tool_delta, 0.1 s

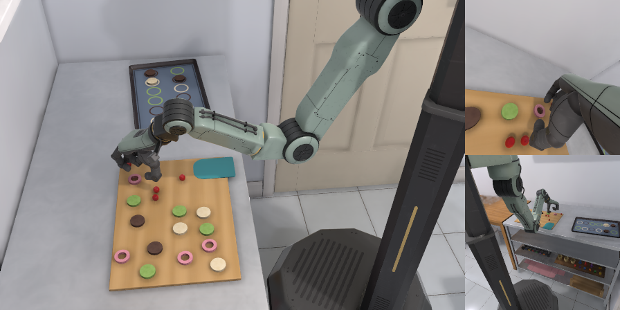R -249 949 985, -2 100 2, -90 -3 44, 28, tips 22 24 129, 22 89 130, 8 53 90, -14 49 80. Base. Camera 1796, 0 67 75, 100 0 0

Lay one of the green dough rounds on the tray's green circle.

R538488502500500497500t500500500i500500500m500500499r500500499 B500500500
